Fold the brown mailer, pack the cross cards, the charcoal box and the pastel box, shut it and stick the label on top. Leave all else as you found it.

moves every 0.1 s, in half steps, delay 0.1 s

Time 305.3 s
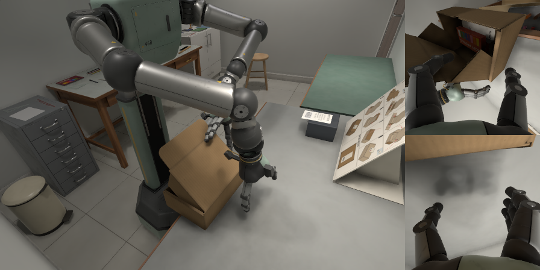C535 R530635365518598508561482577119t500431645i523568646m500568647r477568647e450539379 L504619405481560423552573544126t500575645i523458646m500427647r477415642e556553525

L487440507517502526500
L493458505512502515500
Lm500503501
hold
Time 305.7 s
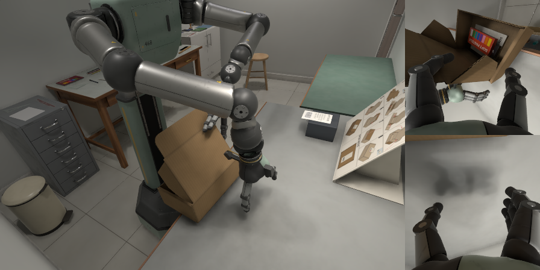C535 R530635365518598508561482577119t500431645i523568646m500568647r477568647e450539379 L501609407469564430539576552126t500575645i523458646m500428648r477415642e557547524

Lm500502501
hold
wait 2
R500498502
hold
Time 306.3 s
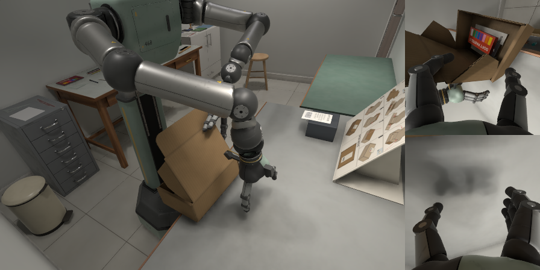C535 R530635365518598508561482577119t500431645i523568646m500568647r477568647e450539379 L501609407469564430539576552126t500575645i523458646m500428648r477415642e557546524

hold
hold
R476488465496500498500
R452480426494498495500
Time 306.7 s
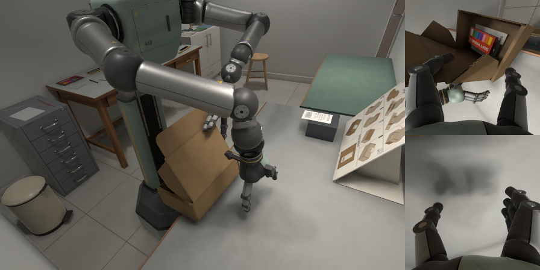C535 R530635365518598508561482578119t500431645i523568646m500568647r477568647e450539380 L502609407469564430539576552126t500575645i523458646m500428648r477415642e557546524

R442476409494498495500
R443476413494498495500
R446476411494500495500
R443478413494500495500
